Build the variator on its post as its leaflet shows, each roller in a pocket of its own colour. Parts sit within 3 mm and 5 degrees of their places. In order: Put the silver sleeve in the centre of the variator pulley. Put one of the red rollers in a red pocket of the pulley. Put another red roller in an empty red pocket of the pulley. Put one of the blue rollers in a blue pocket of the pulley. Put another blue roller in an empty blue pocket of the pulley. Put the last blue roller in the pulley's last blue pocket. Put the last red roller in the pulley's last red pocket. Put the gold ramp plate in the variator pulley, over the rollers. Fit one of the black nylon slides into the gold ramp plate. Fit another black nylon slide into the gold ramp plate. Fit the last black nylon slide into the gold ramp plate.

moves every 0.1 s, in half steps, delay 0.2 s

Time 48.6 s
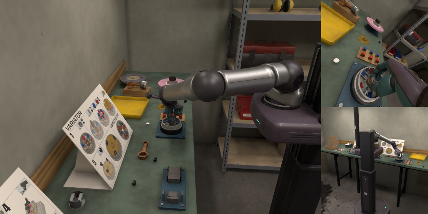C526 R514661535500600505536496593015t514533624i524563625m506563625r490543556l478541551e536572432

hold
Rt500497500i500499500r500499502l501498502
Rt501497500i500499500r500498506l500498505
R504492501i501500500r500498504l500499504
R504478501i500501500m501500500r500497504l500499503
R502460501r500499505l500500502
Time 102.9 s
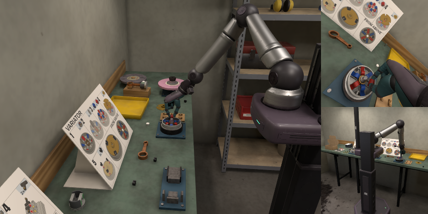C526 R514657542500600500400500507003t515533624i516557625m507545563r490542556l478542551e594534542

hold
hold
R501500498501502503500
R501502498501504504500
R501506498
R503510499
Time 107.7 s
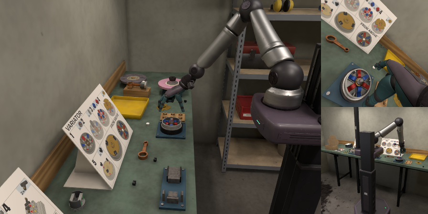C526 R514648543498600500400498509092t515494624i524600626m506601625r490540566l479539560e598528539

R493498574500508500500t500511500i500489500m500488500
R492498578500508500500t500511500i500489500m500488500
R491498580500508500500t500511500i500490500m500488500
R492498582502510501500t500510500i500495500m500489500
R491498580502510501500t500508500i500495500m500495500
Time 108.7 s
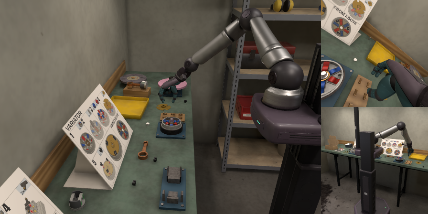C526 R510648573499600500402499520040t515518625i524574626m506574625r490540566l479539560e602541547

R492498578502510501500t499500500i500501500m500501500r500500501l500500501
R492500578502510501500i500501500
R491502580502508501500
R491508580501508498500t500499500
R493514576501508498500
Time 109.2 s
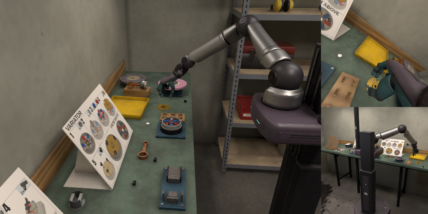C526 R508648590499600500404499527036t515521624i524573625m506572625r490540566l479539560e600549550

R493526569500510500500
R493540561500510500500
R496556543502508501500e481570512
R498566525502508501500
R500568511
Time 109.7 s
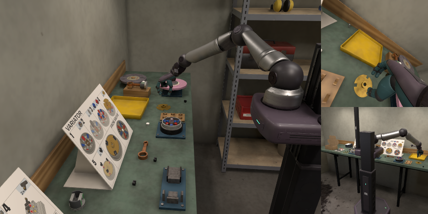C526 R506654606499600499406500533037t514521624i524573625m506573625r490540566l479539560e595561553

R501558503
R503538499
hold
hold
hold
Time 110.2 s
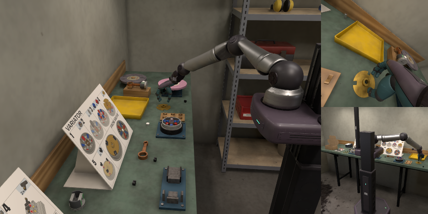C526 R506666608499600500407499536037t515521624i524573625m506573625r490540566l479539560e593570554

R501498496
hold
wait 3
R498510493500502500500
R496522488
R496532486
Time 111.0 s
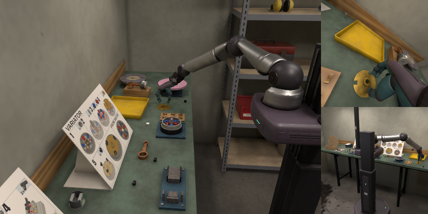C526 R506666608499600500407499536037t515521624i524573625m506573625r490540566l479539560e593570554

R500530489
R502526494
R501522496
hold
hold
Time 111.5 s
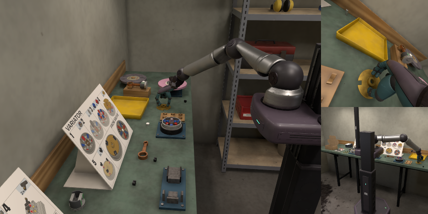C526 R505673606499600500407499536037t515521624i524573625m506573625r490540566l479539560e592573554

hold
Rt500506500i500494500m500495500
Rt500512500i500488500m500489500
Rt501502500i500499500m500500501
Rt501508498i500498499m500498499r500500499l500500499
Rt501511497i499496498m500496498r500500497l501500497
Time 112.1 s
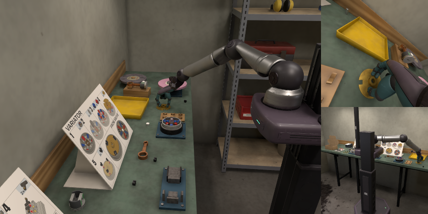C526 R505673606499600500407499536025t515526624i524566626m506566625r490540566l479539560e591574554

Rt502518496i499490498m500490497
Rt501515496r500500497
Rr500500497l501500497
Rr500500497
R503488497r500500497
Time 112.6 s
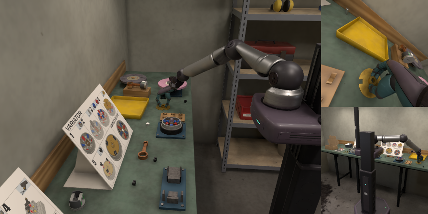C526 R505673606499600500407499536020t515530623i524566625m507565625r490540563l479539557e591574554

R503472497500498500500r500500497l500500498
R503448499500490500500
R503426499500478500500r500501497l500500498
R503408497500466500500
R503398492500458500500
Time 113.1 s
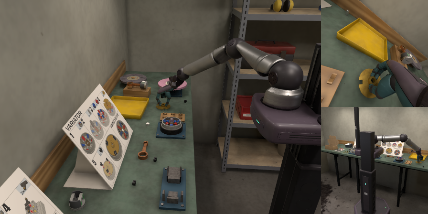C526 R505668606499600500406499534020t515530623i524565625m507565625r491540559l479539553e593571554

R504404470500454500500r499501499l500501499
R508418446500454500500
R511440419499452502500
R515460403499452502500t502514496r500502499l500501499
R516478395500454500500e539482503
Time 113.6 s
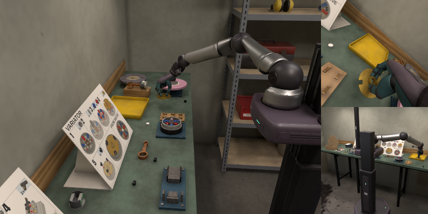C526 R506650601500600500400500504020t515531623i524565625m507565625r490541557l479540552e600563554

R514488393500454500500e534486501
R515494391500454500500e529492502
R515496391498452499500
R515496391498452499500
R515498391500454500500
